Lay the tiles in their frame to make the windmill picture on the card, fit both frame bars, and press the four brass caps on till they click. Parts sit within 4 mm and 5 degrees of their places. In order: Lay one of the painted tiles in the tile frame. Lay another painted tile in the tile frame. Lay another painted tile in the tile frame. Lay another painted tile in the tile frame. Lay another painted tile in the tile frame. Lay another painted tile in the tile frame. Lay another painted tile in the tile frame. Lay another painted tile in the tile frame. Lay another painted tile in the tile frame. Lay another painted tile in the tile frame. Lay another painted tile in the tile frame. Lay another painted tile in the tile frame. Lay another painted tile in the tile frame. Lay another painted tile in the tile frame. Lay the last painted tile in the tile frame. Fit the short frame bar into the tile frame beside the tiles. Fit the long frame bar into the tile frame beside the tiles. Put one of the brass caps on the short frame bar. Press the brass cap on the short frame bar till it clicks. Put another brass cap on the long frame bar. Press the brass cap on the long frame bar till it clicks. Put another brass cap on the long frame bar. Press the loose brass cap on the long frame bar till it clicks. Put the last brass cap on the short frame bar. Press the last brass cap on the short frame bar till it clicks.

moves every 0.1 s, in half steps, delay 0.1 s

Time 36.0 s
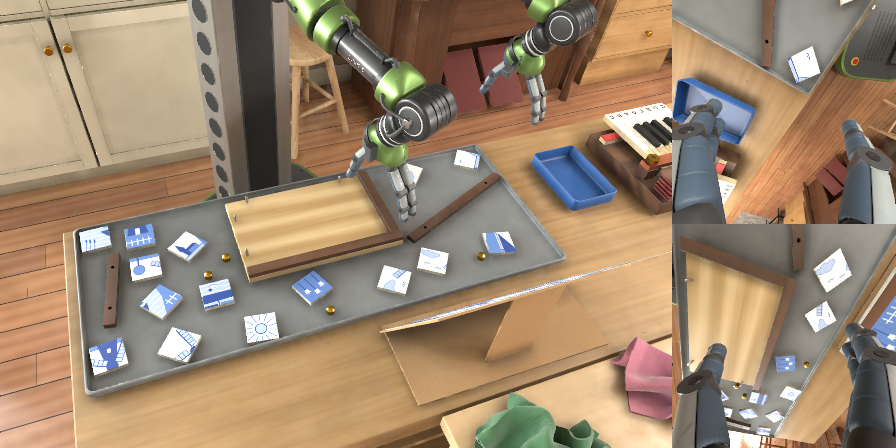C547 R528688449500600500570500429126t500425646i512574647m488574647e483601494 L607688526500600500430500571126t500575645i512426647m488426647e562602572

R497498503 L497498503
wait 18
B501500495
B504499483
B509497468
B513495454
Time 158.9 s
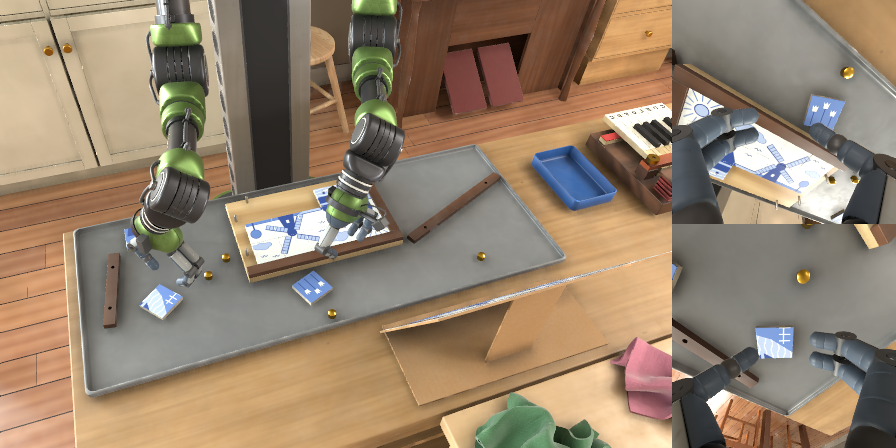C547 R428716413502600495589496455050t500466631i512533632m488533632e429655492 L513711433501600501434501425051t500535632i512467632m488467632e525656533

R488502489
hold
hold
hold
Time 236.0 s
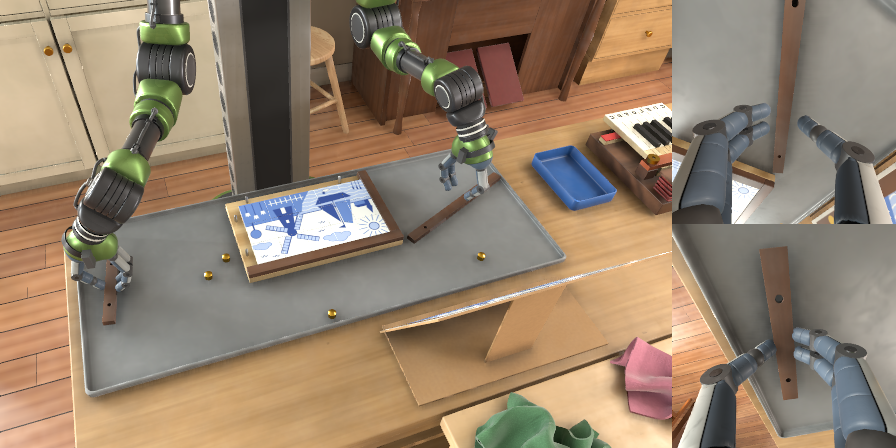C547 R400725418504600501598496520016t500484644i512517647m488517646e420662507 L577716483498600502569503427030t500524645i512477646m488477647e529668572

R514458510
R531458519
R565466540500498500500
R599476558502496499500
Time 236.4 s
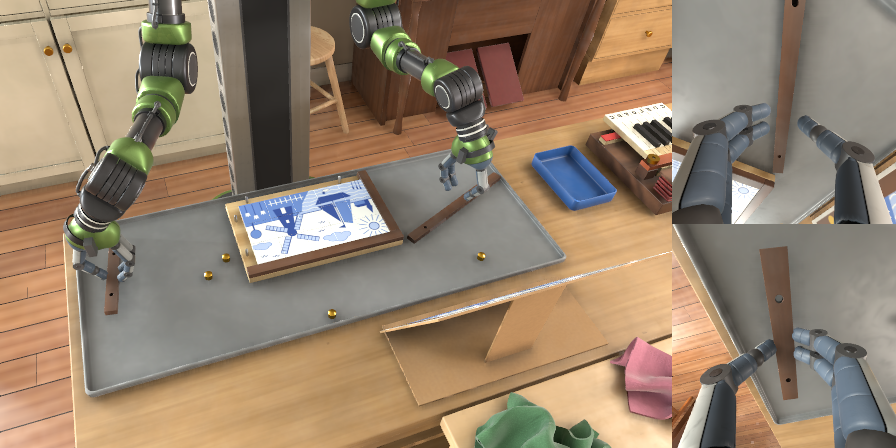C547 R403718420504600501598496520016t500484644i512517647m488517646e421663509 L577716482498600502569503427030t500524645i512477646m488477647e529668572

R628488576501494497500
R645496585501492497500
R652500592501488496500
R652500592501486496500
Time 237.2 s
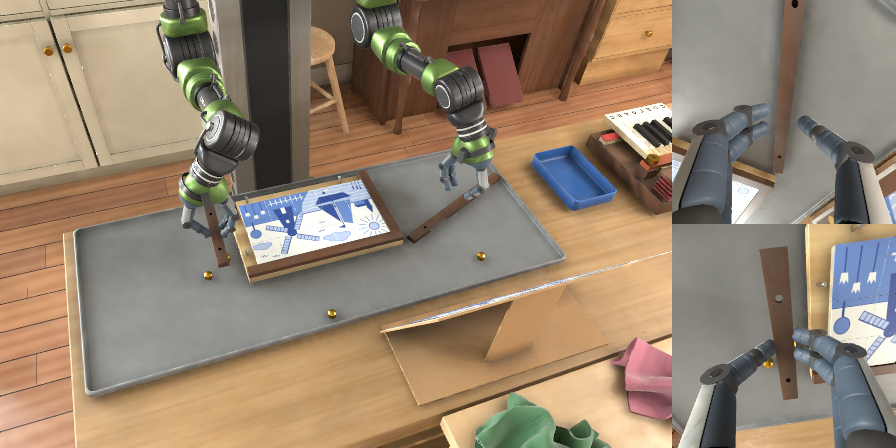C547 R450715448506600502594493533016t500484644i512517647m488517646e427668530 L577716483498600502569503427030t500524645i512477646m488477647e529668571

R521496512
Rt500516494i500485494
hold
hold
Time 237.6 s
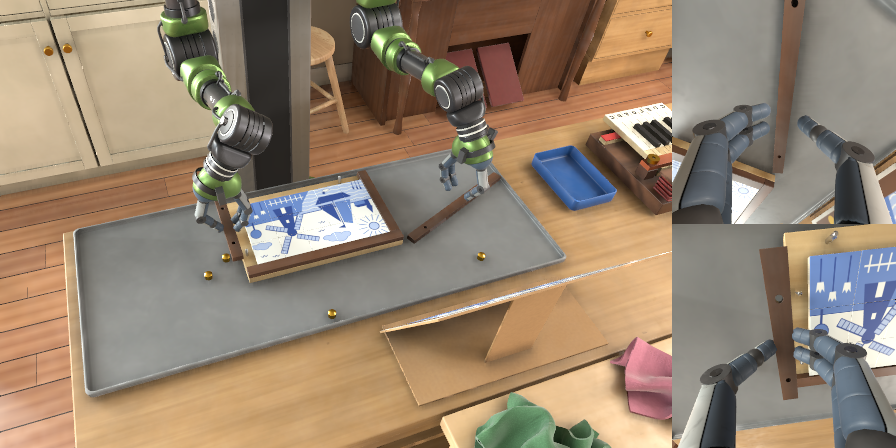C547 R453715449507600502594493534016t500484644i512517646m488517646e427668530 L577716483497600502569504427030t500524645i512477646m488477647e529668571

hold
hold
R498498501
hold
hold
R498500501
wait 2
R499498503
R504500505
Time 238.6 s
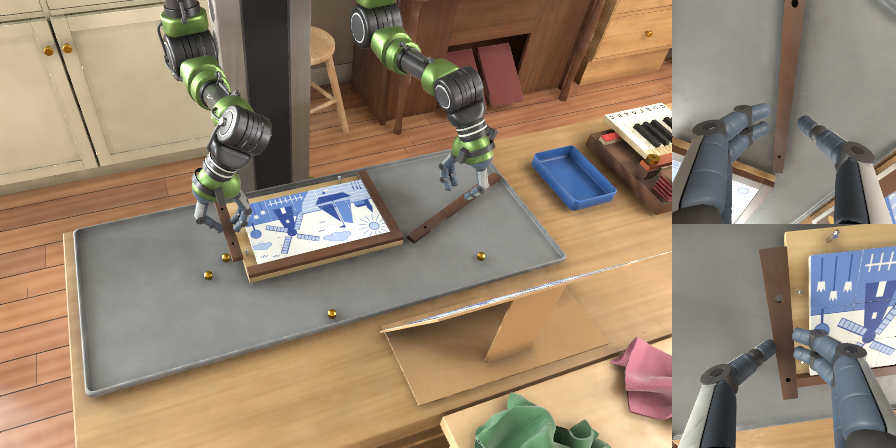C547 R453715449507600502594493534016t500484645i512517646m488517646e427668530 L577716483497600502569504427030t500524645i512477646m488477647e529668572

R514502510499500503500
R523506513
R530508514
R526510510
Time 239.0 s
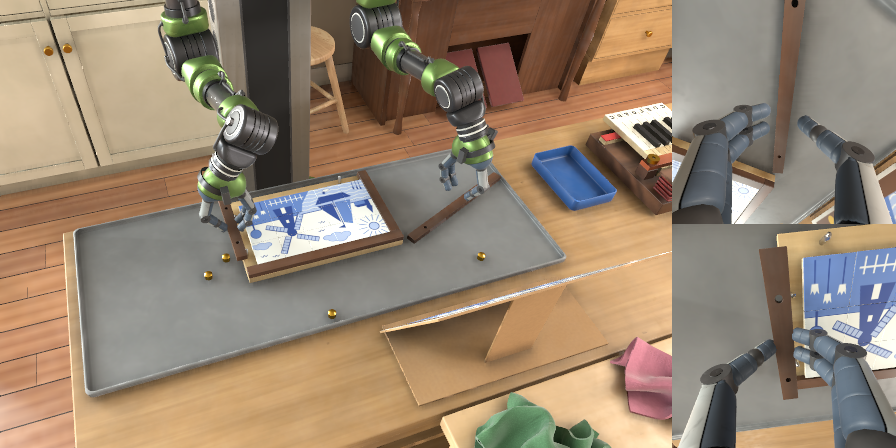C547 R456716451506600502594494534016t500484645i512517646m488517646e428668531 L577716483497600502569503427030t500524645i512477646m488477647e529668572

R517512507
R508512506
R503510503
R501508502
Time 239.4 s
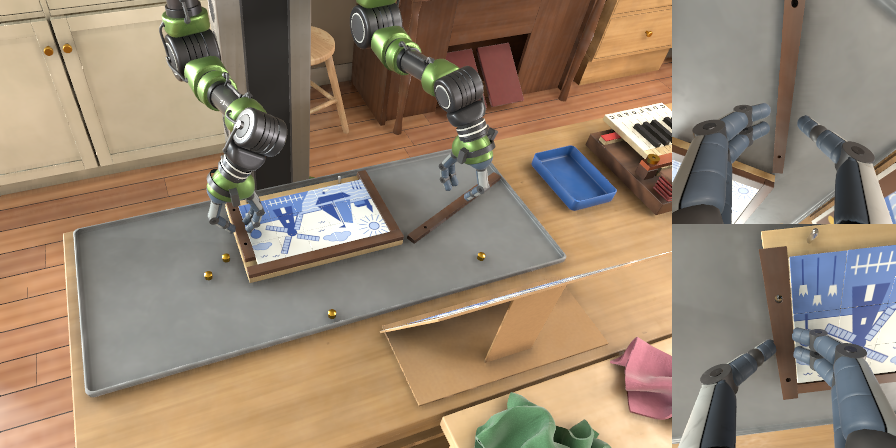C547 R459718451506600502594494534016t500484645i512517646m488517646e428668530 L577716483497600502569504427030t500524645i512477646m488477647e529668572

R498506501
R498506501
R499508503
hold
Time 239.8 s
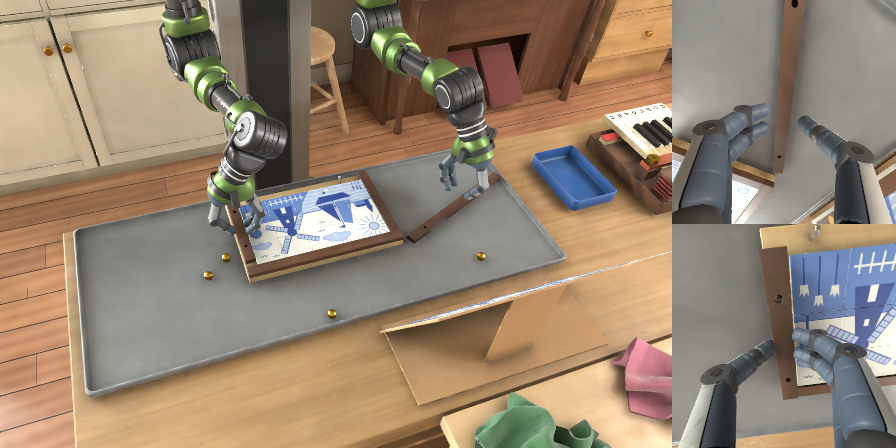C547 R459720451506600502594494534016t500484645i512517646m488517646e428668530 L577716483497600502569503427030t500524645i512477646m488477647e529668572

hold
hold
R500502500
R500506500500502500500
R500508500
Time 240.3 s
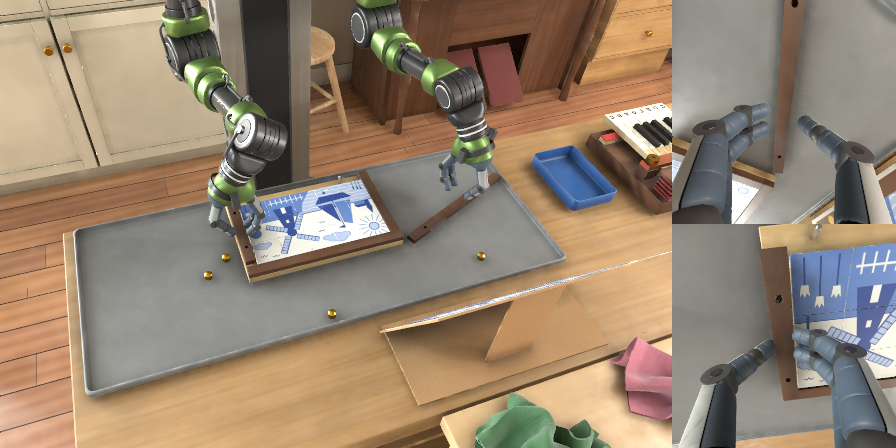C547 R459721451506600502594494534016t500484645i512517646m488517646e428668530 L577716483497600502569503427030t500524645i512477646m488477647e529668572

R499508503
R499506503
Rt500512496i500488496m500489496
Rt500504499i500496499m500496499
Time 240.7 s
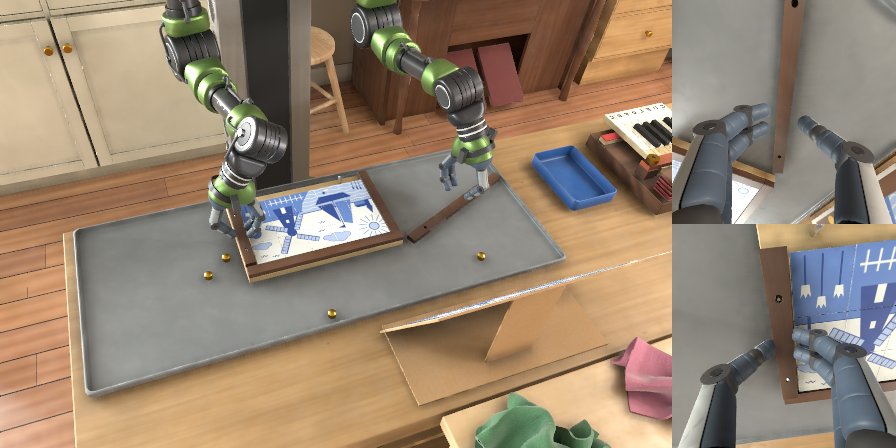C547 R459722451506600502594494533016t500483645i512516646m488517646e428668530 L577716483497600502569503427030t500524645i512477646m488477647e529668572

Rt500499500i500501500m500501500
Rt500498500i500503500m500502500
Rt500498499i500504500m500504500
Rt500497499i500505500m500504500
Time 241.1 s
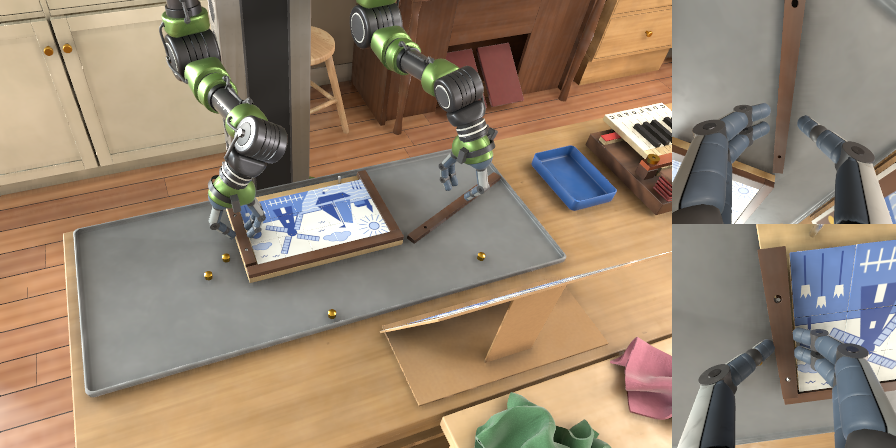C547 R459722451506600502594494533021t500481645i512518646m488519646e428668530 L577716483497600502569504427030t500524645i512477646m488477647e529668572

Rm500504500
Ri500504500m500504500
hold
hold
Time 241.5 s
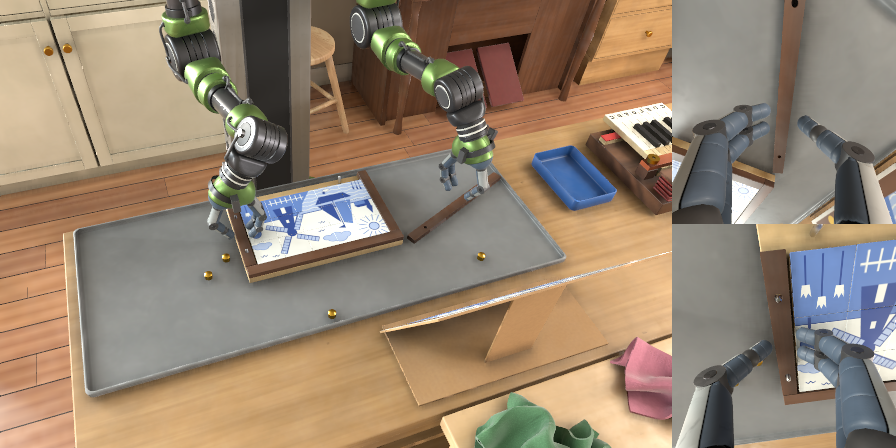C547 R459722451506600502594494533028t500478644i512523646m488523646e428668530 L577716483497600502569503427030t500524645i512477646m488477647e529668572

R500498500i500501501
R500496500i500501501
R500492500m500499500
R499482503
R499474503t500499501
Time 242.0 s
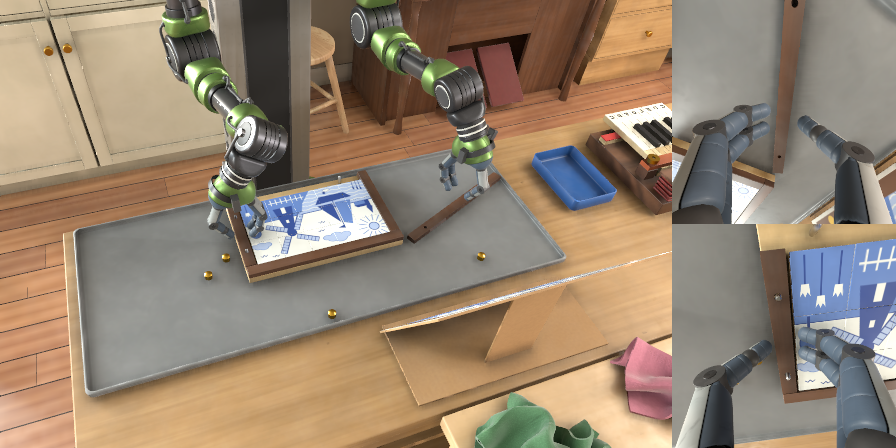C547 R459721451506600502594494533028t500478644i512524647m488523646e428668530 L577716483497600502569504427030t500524645i512477646m488477647e529668572

R499466503t500498501i500499500
R499464503m500500501
R498474501
hold
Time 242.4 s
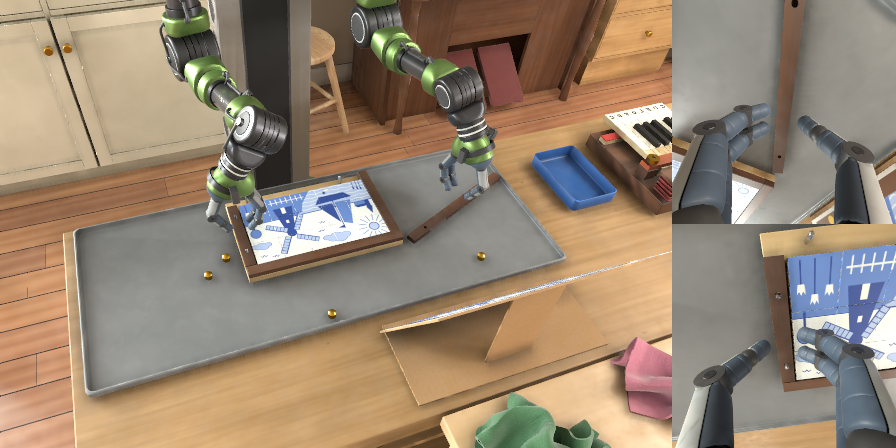C547 R459715451506600502594494533029t500477645i512523647m488523647e428668530 L577716483497600502569503427030t500524645i512477646m488477647e529668572

hold
R501498502
hold
R501498502497500497500i500499499m500499499 L501502502
R499490503482504491500t500503499i500496499m500496499 L502522506
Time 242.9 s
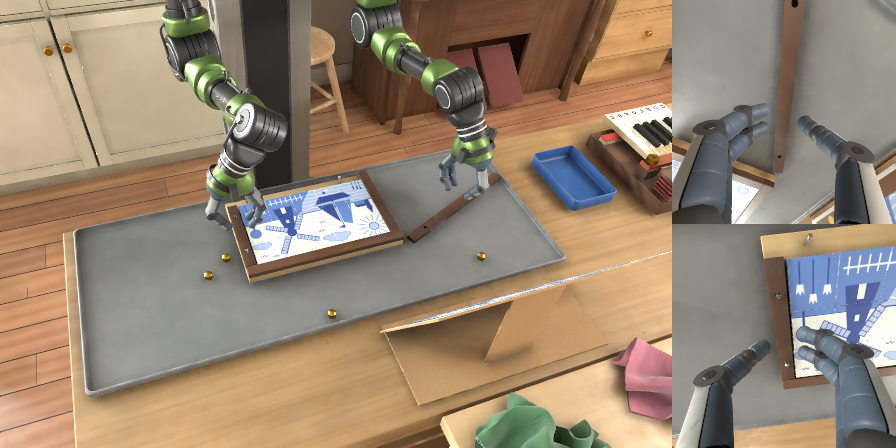C547 R459715451506600502594494533029t500476645i512523647m488523647e428668530 L577716483497600502569504427030t500524645i512477646m488477647e529668572

R494482502466514486500t500501500i500498500m500499500 L506542511
R492476501460536479500t500503500i500498500m500498500 L504552511
R491476497462558472500t500506499i500496499m500495499 L502548508
R490480489472584465500t500500501i500501500m500501500 L501538502
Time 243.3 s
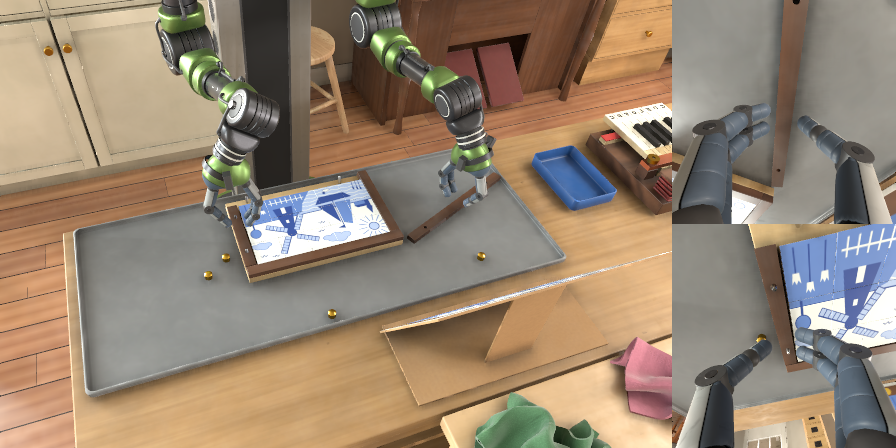C547 R458711450516596478598488517023t500480645i512520646m488519646e423668539 L578724484497600503569504427030t500524645i512477646m488477647e529668572

R486484483482600457500t500498501 L500526500
R485488480490608451500m500503501 L500514500
R486488482495610445500 L498506501t500496500i500504500m500504500
R484488482498608442500 L499502503t500495500i500510500m500510500
